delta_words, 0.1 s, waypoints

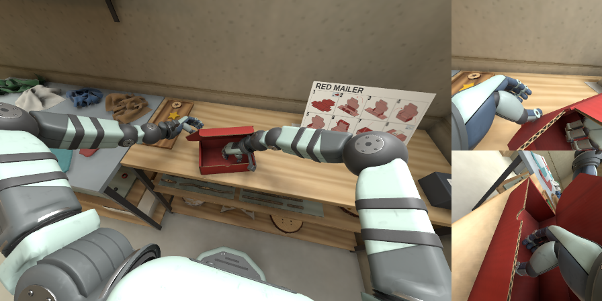R 29 598 405, 3 99 13, -94 -2 35, 39, tips 13 13 104, 18 64 105, 3 66 105, -10 66 102. L -103 488 476, 82 57 5, 6 0 -100, 34, tips 14 -17 105, 18 -63 105, 3 -63 105, -11 -64 102. Base. Head 14 53. Camera 1393, 0 80 60, 100 0 0

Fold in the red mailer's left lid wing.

R right 4 down 14 near 2 tipnear 1 tipright 1 open 11t501497501i500517499m500500500r500500500 L left 25 down 5 away 5 tipaway 0 open 14t500515500i500500500m500500500r500500500 B500500500 E502505
